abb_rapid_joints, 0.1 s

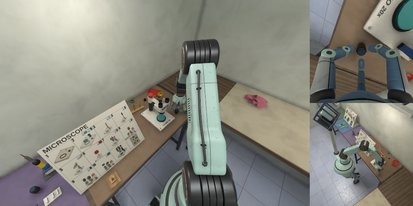R joints 47 40 99 9 35 -58, 337 -388 864, 1 -1 -100, 100 7 1, 41, tips 0 -29 146, 25 14 146, -25 14 146. Torso joints 290. Base. Camera 29 153 1543, 50 -49 -72, -70 -71 0
MoveAbsJ [47.4,40.4,99.3,9.0,35.3,-58.2], vmax, fine, tool0;
g_MoveTo 41.2;
Set_thumb [0.0,-28.5,146.1];
Set_index [24.8,14.2,146.0];
Set_middle [-24.8,14.4,146.0];
Set_torso [290.0];
Set_base [0.0,0.0,0.0];

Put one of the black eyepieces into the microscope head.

MoveAbsJ [47.2,42.2,99.2,9.5,33.4,-58.5], vmax, fine, tool0;
g_MoveTo 36.4;
Set_thumb [0.0,-26.5,145.1];
Set_index [21.8,13.2,145.0];
Set_middle [-21.8,12.4,145.0];
